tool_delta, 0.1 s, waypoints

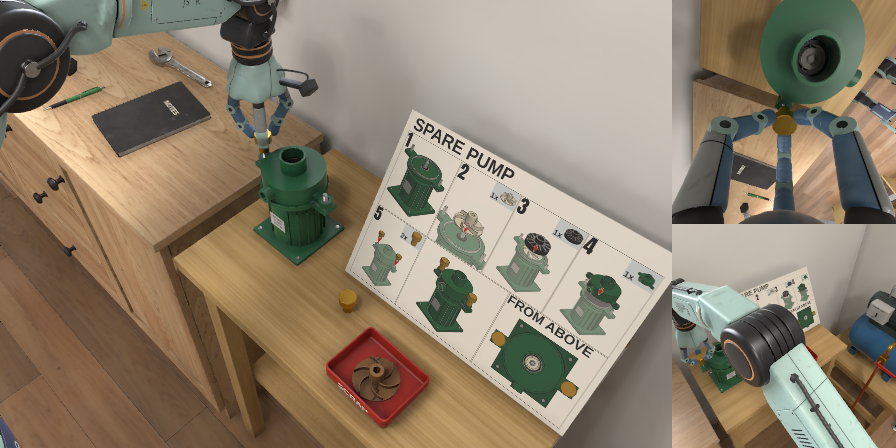R -132 658 780, -1 100 -1, -79 -1 -61, 23, tips 0 -19 146, 17 11 146, -17 10 146. Camera 1625, -1 75 66, 100 2 0

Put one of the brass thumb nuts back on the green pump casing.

R500500508501501503485t500520490i476486485m524485484
